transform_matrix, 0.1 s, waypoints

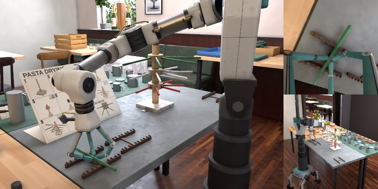R 444 133 -6, -5 -11 -99, -42 -90 12, 10, tips 0 -15 168, 8 5 167, -8 5 168. Base. Camera 81 817 470, 26 -92 -29, -96 -27 -1
matrix: 0.906 -0.420 -0.052 0.444 -0.424 -0.899 -0.112 0.133 0.000 0.124 -0.992 -0.006; gripper: 0.010; thumb: 0.000 -0.015 0.168; index: 0.008 0.005 0.167; middle: -0.008 0.005 0.168
base: 0.000 0.000 0.000

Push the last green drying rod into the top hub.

matrix: 0.905 -0.422 -0.050 0.444 -0.425 -0.898 -0.111 0.133 0.002 0.122 -0.993 -0.006; gripper: 0.000; thumb: 0.000 -0.014 0.168; index: 0.004 0.002 0.168; middle: -0.004 0.002 0.168
